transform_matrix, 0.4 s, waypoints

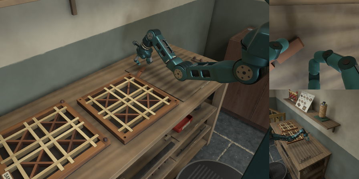R 706 -103 70, 20 -45 -87, -60 -76 26, 31, tips 0 -54 152, 8 4 152, -7 4 152. Base. Camera -98 803 745, 57 -56 -60, -70 -71 0
matrix: 0.778 -0.595 0.202 0.706 -0.465 -0.761 -0.453 -0.103 0.424 0.258 -0.868 0.070; gripper: 0.031; thumb: 0.000 -0.054 0.152; index: 0.008 0.004 0.152; middle: -0.007 0.004 0.152
base: 0.000 0.000 0.000

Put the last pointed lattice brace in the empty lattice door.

matrix: 0.593 -0.805 0.018 0.702 -0.785 -0.583 -0.209 -0.070 0.179 0.109 -0.978 0.080; gripper: 0.028; index: 0.006 0.003 0.152; middle: -0.006 0.003 0.151
